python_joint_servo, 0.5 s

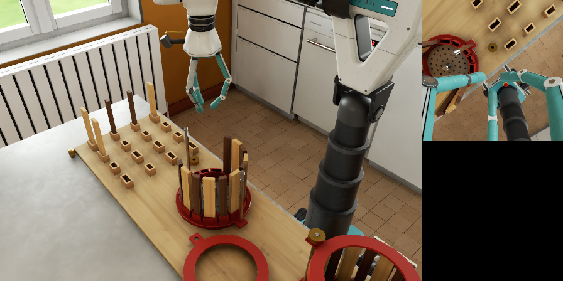R joints 116 54 -110 114 -76 85 37, 422 -186 1110, 0 0 -100, -94 -33 0, 26, tips 0 -20 199, 17 10 199, -17 10 199. Torso joints 439. Base. Camera 906 454 1635, -48 -61 -62, -78 63 -2
arm.servo_j([2.024, 0.948, -1.926, 1.988, -1.333, 1.483, 0.641])
arm.gripper.move(0.026)
arm.move_thumb(0.000, -0.020, 0.199)
arm.move_index(0.017, 0.010, 0.199)
arm.move_middle(-0.017, 0.010, 0.199)
torso.move(0.439)
base.move(0.000, 0.000, 0.000)

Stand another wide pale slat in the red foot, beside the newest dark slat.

arm.servo_j([2.085, 1.261, -1.981, 1.926, -1.409, 1.601, 0.487])
torso.move(0.438)
